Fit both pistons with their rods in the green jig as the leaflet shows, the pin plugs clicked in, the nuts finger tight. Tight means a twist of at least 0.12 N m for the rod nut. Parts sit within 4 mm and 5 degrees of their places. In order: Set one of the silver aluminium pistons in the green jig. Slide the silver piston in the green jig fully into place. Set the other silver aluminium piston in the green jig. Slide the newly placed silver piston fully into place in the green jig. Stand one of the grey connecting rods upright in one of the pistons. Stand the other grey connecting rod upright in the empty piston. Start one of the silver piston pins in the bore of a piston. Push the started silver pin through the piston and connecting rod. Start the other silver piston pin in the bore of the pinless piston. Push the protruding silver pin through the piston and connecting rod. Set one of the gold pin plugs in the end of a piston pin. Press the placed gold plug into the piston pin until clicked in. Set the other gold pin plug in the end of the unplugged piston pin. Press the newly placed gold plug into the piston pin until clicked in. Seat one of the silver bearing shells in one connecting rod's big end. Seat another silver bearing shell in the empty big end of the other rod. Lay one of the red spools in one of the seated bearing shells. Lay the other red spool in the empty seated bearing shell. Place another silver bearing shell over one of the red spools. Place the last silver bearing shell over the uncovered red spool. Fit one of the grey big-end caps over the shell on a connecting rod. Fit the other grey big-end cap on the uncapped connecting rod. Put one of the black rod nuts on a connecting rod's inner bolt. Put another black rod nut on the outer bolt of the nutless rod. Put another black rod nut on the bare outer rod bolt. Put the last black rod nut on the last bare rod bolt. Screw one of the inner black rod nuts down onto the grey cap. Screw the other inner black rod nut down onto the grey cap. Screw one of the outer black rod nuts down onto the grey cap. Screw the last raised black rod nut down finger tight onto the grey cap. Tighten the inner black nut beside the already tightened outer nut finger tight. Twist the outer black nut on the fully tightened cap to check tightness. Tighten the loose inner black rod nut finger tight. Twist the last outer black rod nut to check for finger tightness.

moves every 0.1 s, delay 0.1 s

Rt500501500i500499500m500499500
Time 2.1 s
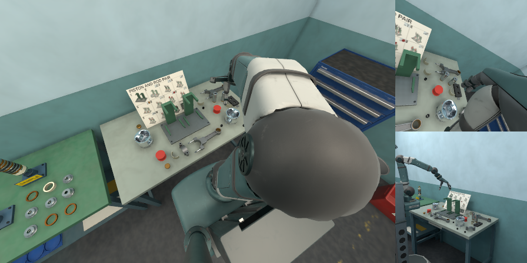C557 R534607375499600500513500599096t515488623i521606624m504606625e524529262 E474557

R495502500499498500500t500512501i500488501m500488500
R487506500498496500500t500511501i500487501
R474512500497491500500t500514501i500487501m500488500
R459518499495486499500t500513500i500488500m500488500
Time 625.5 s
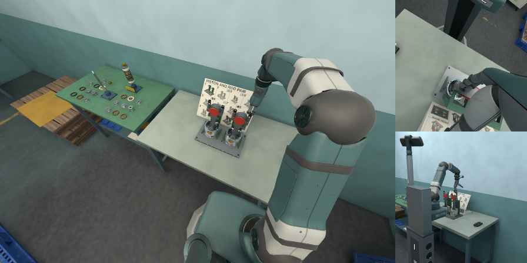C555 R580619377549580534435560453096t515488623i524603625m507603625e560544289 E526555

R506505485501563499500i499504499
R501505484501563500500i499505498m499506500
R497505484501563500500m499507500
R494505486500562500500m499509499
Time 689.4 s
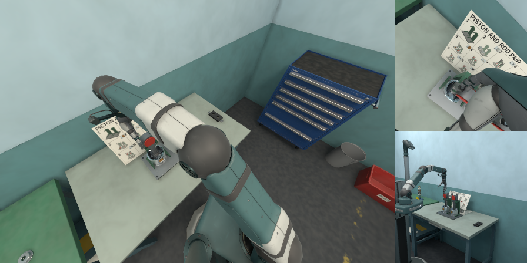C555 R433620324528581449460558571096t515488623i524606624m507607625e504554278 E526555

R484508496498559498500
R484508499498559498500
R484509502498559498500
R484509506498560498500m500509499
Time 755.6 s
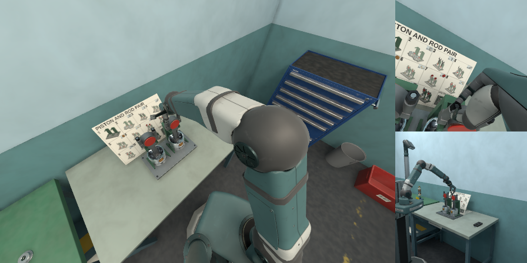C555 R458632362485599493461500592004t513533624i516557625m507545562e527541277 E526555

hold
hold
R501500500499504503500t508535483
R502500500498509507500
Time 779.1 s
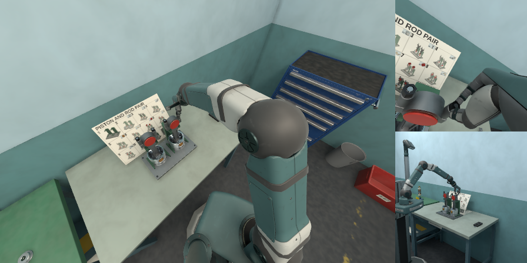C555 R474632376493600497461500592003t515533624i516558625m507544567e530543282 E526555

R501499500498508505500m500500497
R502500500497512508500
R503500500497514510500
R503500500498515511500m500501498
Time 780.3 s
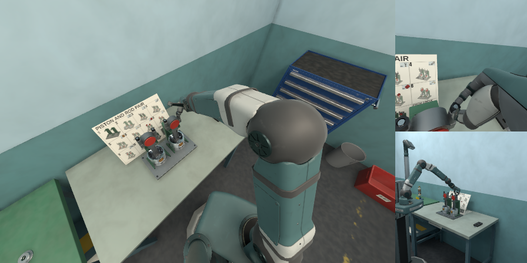C555 R474632376458591502504500600003t510533623i516558625m507545562e533540279 E526555

Rt513536483i507467482
Rt510528489i505474488
Rt503510497i501491497
Rt499499500i500501500
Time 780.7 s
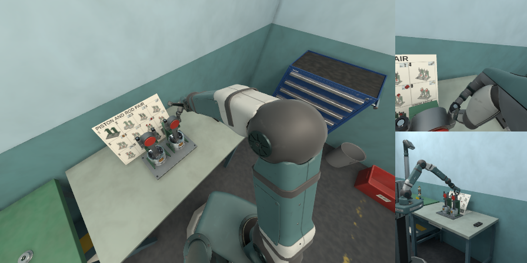C555 R474632376457590502505500600004t511533624i516558625m507545562e533540279 E526555

Rt499497500i500503500
Rt499496500i500505500
Rt502492500i500510500m500499505
Rt504493500i500508500m500499504
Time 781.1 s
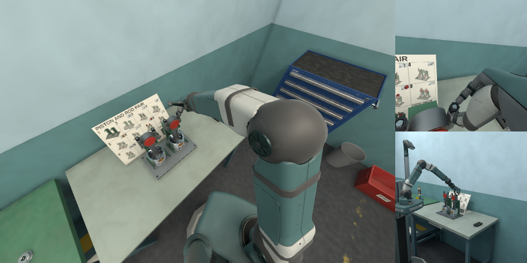C555 R474632376457590502505500600012t511528624i516564625m507545563e533540279 E526555

Rt504496500m500499508
Rt502500500i499501500m500500506
Rt501501500m499500506
Rm499500502
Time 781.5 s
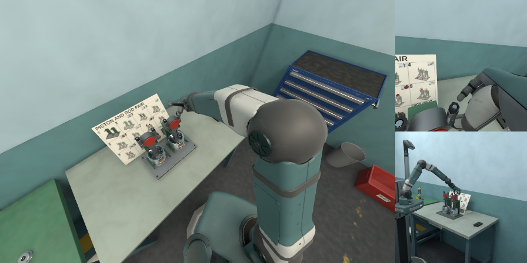C555 R474632376457590502505500600017t514524624i515569625m507544571e533540279 E526555

Rm500500502
Rm500500502
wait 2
R499499500500495496500
R498499501500490490500
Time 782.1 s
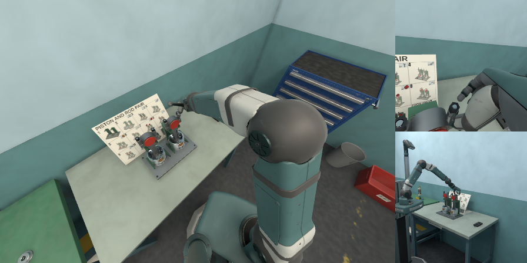C555 R474632376459591501503500600017t515524624i515569625m506543574e533540279 E526555

R496499501501483485500
R496498501502478482500
R496498500503479483500
R497499500503484488500t500504500i500495500
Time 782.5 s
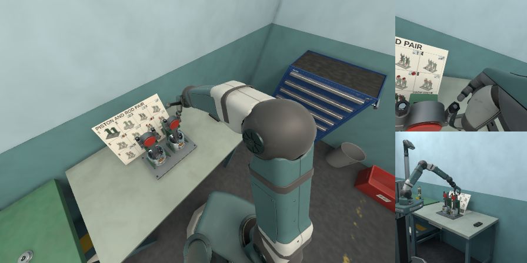C555 R474632376482598496476500597017t515524624i515569625m506543574e531542281 E526555

R498500500502492494500
Ri500495500
R500500500500500500500t500503500i500495500
Rt500503500i500495500
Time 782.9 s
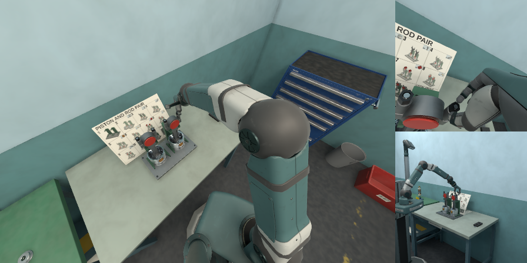C555 R474632377487599496469500595010t515528624i515564626m506543574e530542282 E526555

Rt501503500i501495500
Rt501498500i501494500
Rt500498500i500495500
Rt500501500i500499500
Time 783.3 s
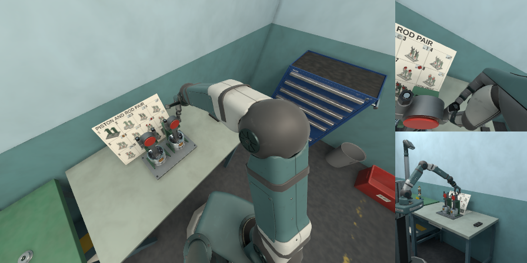C555 R474632377487599496469500595008t515528624i516558626m506544574e530542282 E526555

Rt501516496i502486494m500500499
Rt503530489i505474486m500500497
Rt504537483i507466479
Ri507467480m500500497
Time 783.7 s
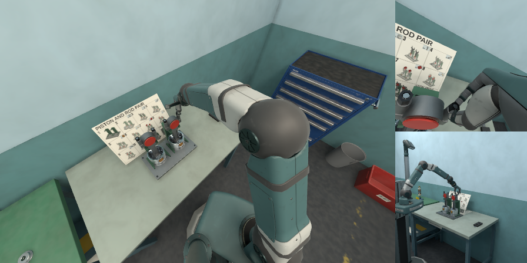C555 R474632377487599496469500595004t515531624i517556625m506544572e530543282 E526555

Rt504536483m500500497
Rm500500497
Rm500500497
hold
Rm500500497
R501499499499504503500
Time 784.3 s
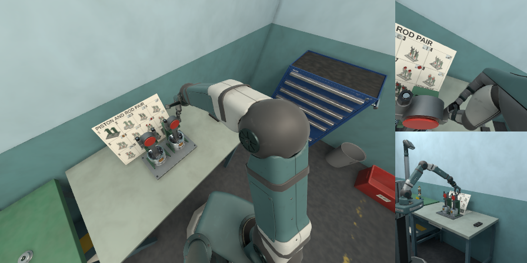C555 R474632377487599496469500595004t515531624i516556625m506544568e530543282 E526555

R502499499498508506500
R503500499498512509500m500500497
R503500499498514511500
R503500499498515512500
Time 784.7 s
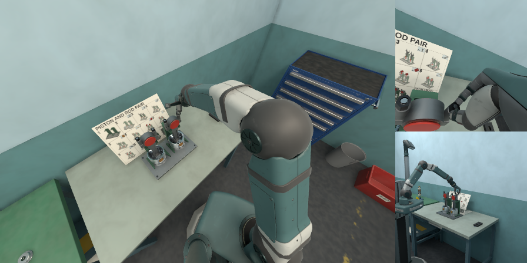C555 R474632376478597496481500598004t514531624i517556625m506544564e532542281 E526555

R503500499499515513500
R504500499500514513500
R504501499500514514500t510535484i507468481m500501499
R504501499501513514500
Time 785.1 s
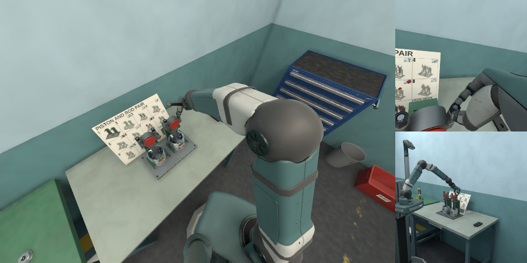C555 R474632376460592501502500600003t510532623i517556625m506544563e533540279 E526555

R504502499501512514500
R503502499502511513500
R503502499502508511500
R503501500501505506500t513535483
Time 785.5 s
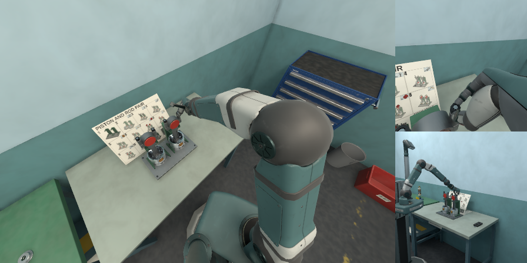C555 R474632376444582510518500598004t510532623i516556625m506545562e534539278 E526555

hold
hold
R502501500502502504500
R502501500503505508500
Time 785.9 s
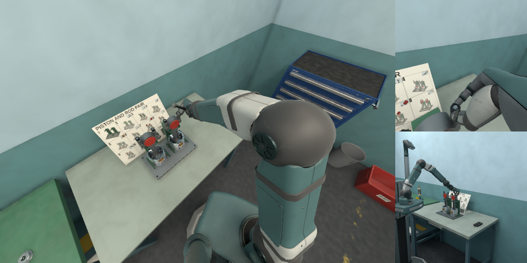C555 R474632376441580512521500598004t510532623i516556625m506545562e534539278 E526555

R503502499503507512500
R503503499504508514500
R504503499504507513500t514534484i507467482
R503502500503505510500
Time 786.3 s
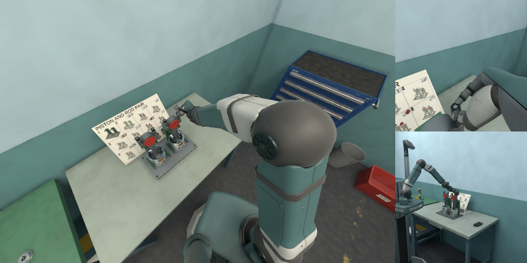C555 R474632376431569522530500595003t511533623i516557625m506545562e534539278 E526555

R502502501502503506500
Ri507465480
hold
hold
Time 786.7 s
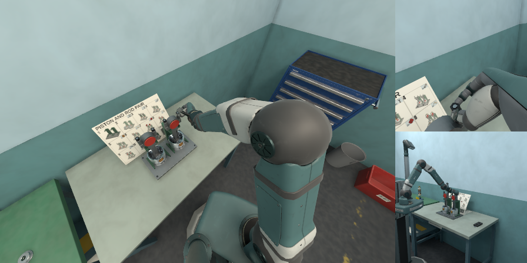C555 R474632376427563526533500594004t512533623i517558626m506545562e533540278 E526555

Rt507518494i503481492
Rt499500500i499500500
Rt500498500i499502500
Rt500496500i499504500
Rt501492500i499510499m500500502
Rt503491500i499510499m500497504
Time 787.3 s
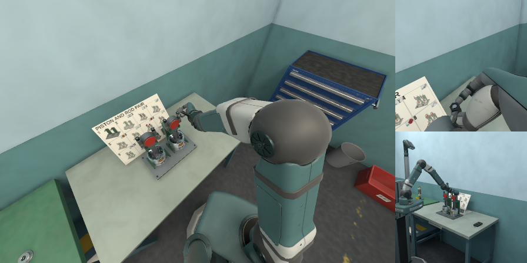C555 R475633376427563526533500594011t512528623i516563626m506545563e533540279 E526555

Rt503493501i499506500m500500506
Rt503499501m500500506
R501495500t501502501m500500506
R500487500499500499500m500500502
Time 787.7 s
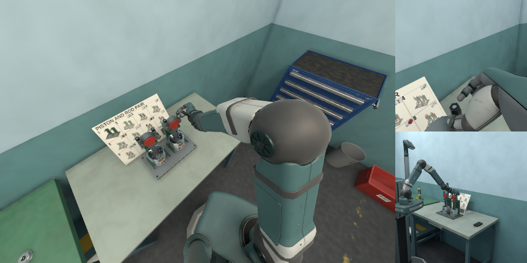C555 R475632376427563526533500594019t515523624i515569626m506544570e534540278 E526555

R499484501498497493500t500502500m500500502
R498486501496491484500m500500502
R496490503495485474500m500500502
R494492504494477467500m500500502
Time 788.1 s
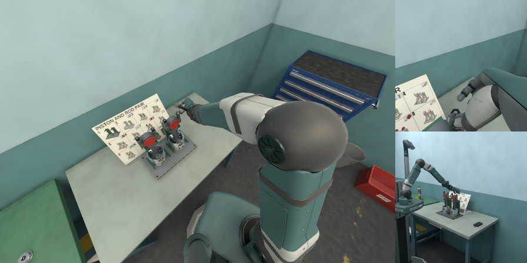C555 R475627376439578515522499597017t515525624i515569626m507543572e535538275 E526555

R494494503496471464500m500500502
R494496502500466465500
R494498500504463468500
R493499499508461470500
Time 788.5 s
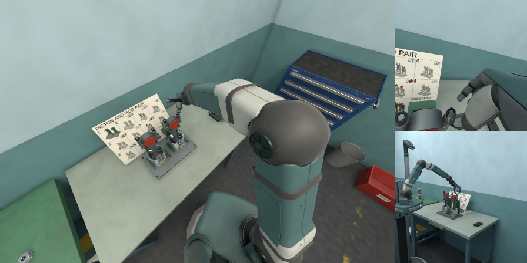C555 R474626376481598496477499597017t515525624i515569626m507543574e532541279 E526555

R494499498512460473500
R495500497516459475500
R496501495518462478500
R497501494520466481500
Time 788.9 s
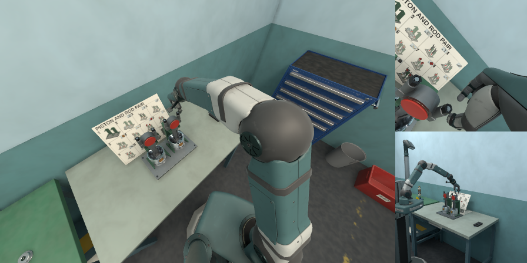C555 R473626376515598516428499569017t515525624i515569626m507543574e530541279 E526555

R498501495518473486500
R499500496514482490500
R499501497508490495500
R499501499504496498500
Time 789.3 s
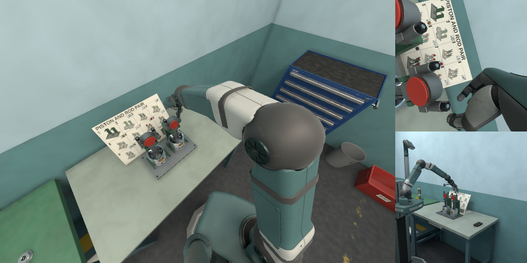C555 R473626375521589540411500546017t515525624i515569626m507543574e531539276 E526555

hold
hold
hold
R501505499499501500500
R501510499
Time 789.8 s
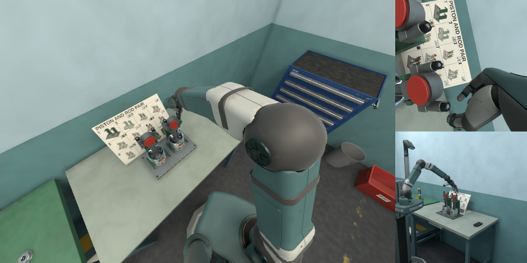C555 R473627376521589541411500545017t515525624i515569626m507543574e530539276 E526555

R500513500499501500500
R500513500
R500508500
hold
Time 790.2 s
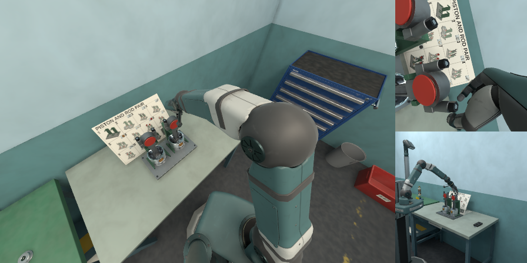C555 R473632375521589540411500546017t515525624i515569626m507543574e529541278 E526555

hold
Rt500504500i500494500
hold
Rt500504500i500494500
Rt500504500i501493500
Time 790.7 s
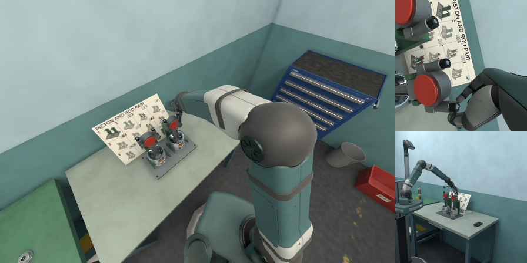C555 R473632375521589540411500546010t515528624i515564626m507543574e529541278 E526555

Rt500504500i501494500
Rt500504500i501493500
Rt500499500i500497499
Rt501513496i502484494m500500499
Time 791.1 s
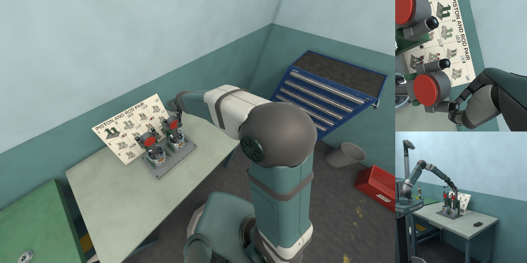C555 R473632375521589540411500546006t515530625i516559626m507543574e529541278 E526555

Rt503527489i505472486m500500497
Rt505537482i508465479
Rt504536483m500500497
Ri507465480m500500497
Rm500500497
Rm500500497
hold
R501500500498502501500m500500497
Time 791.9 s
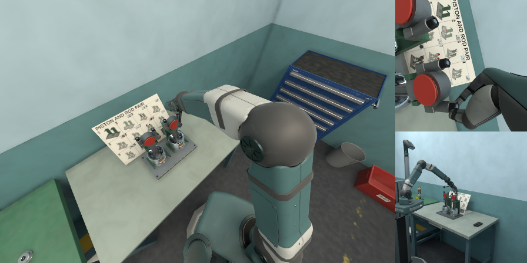C555 R473632375521589540411500546003t516532624i516557625m507544568e529541278 E526555

R501500500495506503500
R501499501492510505500
R502499502489514507500m500500497
R502499502488516508500
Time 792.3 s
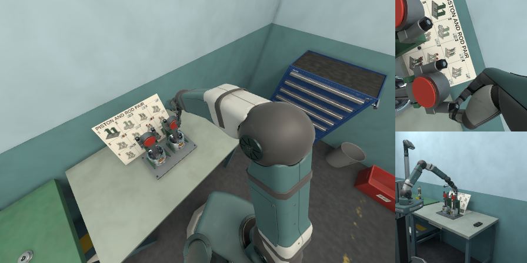C555 R473632375520593531416499555003t514532624i516557625m507544566e529541279 E526555

R502499502489517509500
R503499502490517509500t507536483m500501499
R503499503491518509500
R504499503492517509500
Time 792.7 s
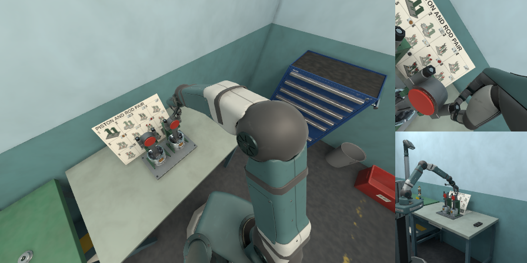C555 R473632375512598512432500573003t511532624i517557625m507544563e529543281 E526555

R504499502494514508500t511536482
R503500501496510505500
R503500501
Rt514536482
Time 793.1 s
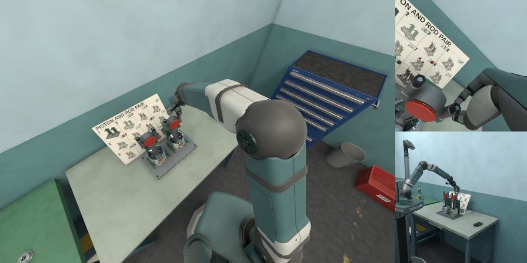C555 R473632376504600503446500584003t508533623i517556625m507545563e529543282 E526555

R502499501500500500500
hold
Rt508519494i502482492
Rt500501500i500500501
Rt500498500i500502500
R503500500t500497500i500504500
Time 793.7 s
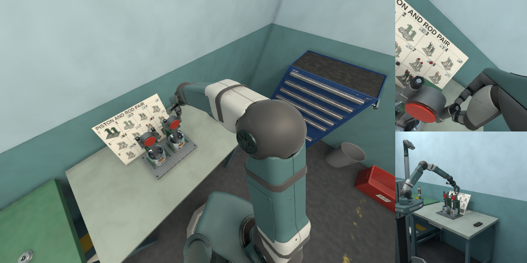C555 R473632376504600503446500584005t508531624i516558626m507545563e530543282 E526555

Rt502491500i500509499m500500502
Rt504493501i499511499m500497504
Rt505496500m500499507
Rt504499500i499503500
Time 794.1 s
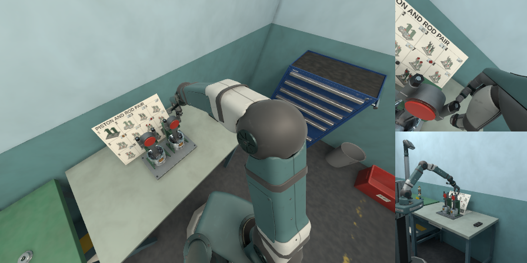C555 R473632376504600503446500584016t511524624i516568625m507543566e530543282 E526555

Rt503500500m499501506
Rm499500505
Rm500500502
Rm500500502
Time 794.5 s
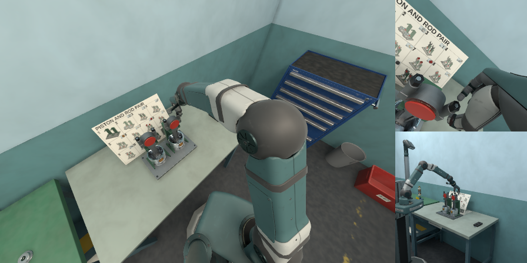C555 R473632376504600503446500584017t514524624i516570625m506543573e529543282 E526555

hold
R500496500
R500489500
R508483498500501500500t501487500i500513500
R522482493500503500500t501475500i500524500
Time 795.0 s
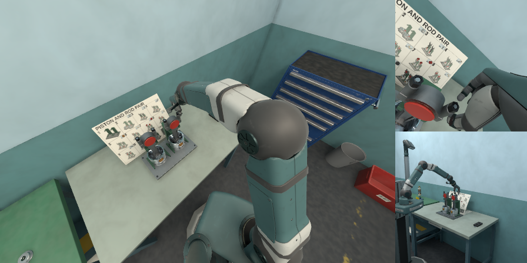C555 R474629376504600503446500584018t515524624i516570625m506543574e531542280 E526555

R539485487500505500500t500472500i499527500
R552490483500508500500
R556494482499508500500
R552496484499508500500i500502500
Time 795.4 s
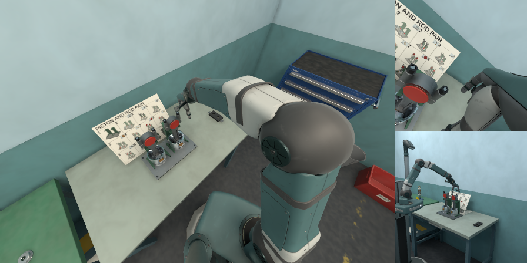C555 R490624370503600503453499588060t515496624i515598626m506543574e539535270 E526555

R542497488499507499500
R530498492499505499500
R518499496
R509500498500501500500
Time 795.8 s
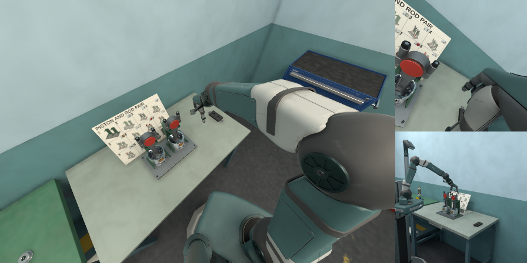C555 R504623366504600502461500592062t515494624i515600626m506543574e544532264 E526555

hold
hold
R500500501
hold
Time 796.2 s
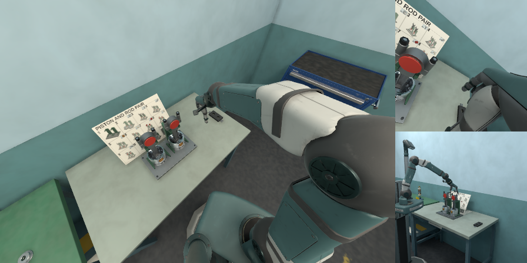C555 R506623365504600502462500592062t515494624i515600626m506543574e544532264 E526555

hold
R501500500500500500500
hold
hold
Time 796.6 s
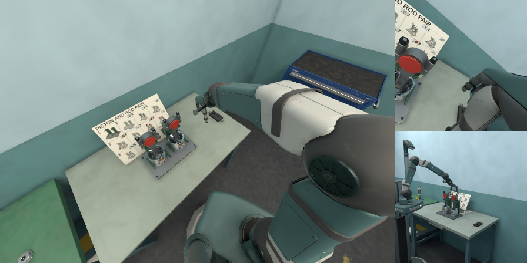C555 R506623365504600502462500592062t515494624i515600626m506543574e544532264 E526555

hold
hold
hold
hold
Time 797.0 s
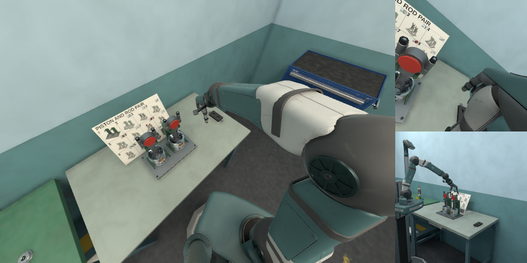C555 R506623365504600502462500592062t515494624i515600626m506543574e544532264 E526555

hold
hold
hold
hold
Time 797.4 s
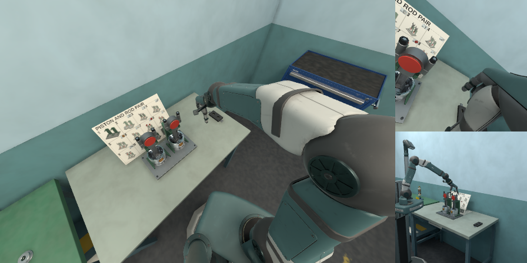C555 R506623365504600502462500592062t515494624i515600626m506543574e544532264 E526555

done
